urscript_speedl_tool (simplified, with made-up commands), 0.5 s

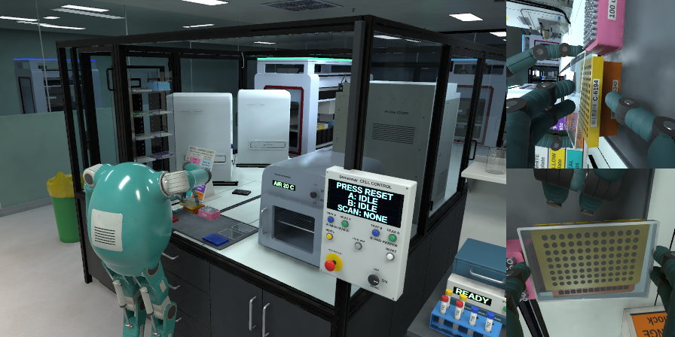R -405 850 2314, 0 100 9, -76 -6 65, 123, tips 0 -71 146, 12 69 147, -12 69 147. L -452 863 2250, 85 24 47, -17 97 -20, 30, tips 0 24 145, 12 -24 147, -12 -23 147. Base. Camera 938, 0 26 96, 100 -1 0

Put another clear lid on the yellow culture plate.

right: speedl(in_tool([-0.001, 0.008, 0.016, 0.01, 0.01, 0.00]), a=5)
right: rq_move(35)
right: set_thumb([0.000, 0.000, 0.000])
right: set_index([0.000, 0.000, 0.000])
right: set_middle([0.000, 0.000, 0.000])
left: speedl(in_tool([0.000, 0.000, 0.000, 0.00, 0.00, 0.00]), a=5)
left: rq_move(193)
left: set_thumb([0.000, 0.000, 0.000])
left: set_index([0.000, 0.000, 0.000])
left: set_middle([0.000, 0.000, 0.000])
set_base([0.000, 0.000, 0.000])
